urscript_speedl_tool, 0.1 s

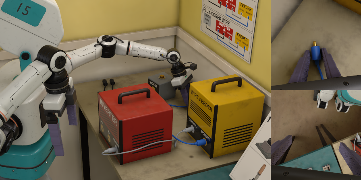R -200 737 1094, 6 99 9, 16 -10 98, 128. L 263 1050 1798, 36 92 -18, -45 1 -89, 32. Base. Camera 1066, 0 47 88, 100 0 0

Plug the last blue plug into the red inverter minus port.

speedl(in_tool([0.000, 0.000, 0.000, 0.00, 0.00, 0.00]), a=5) # right
rq_move(0) # right
speedl(in_tool([0.000, 0.000, 0.000, 0.00, 0.00, 0.00]), a=5) # left
rq_move(255) # left
set_base([0.000, 0.000, 0.00])
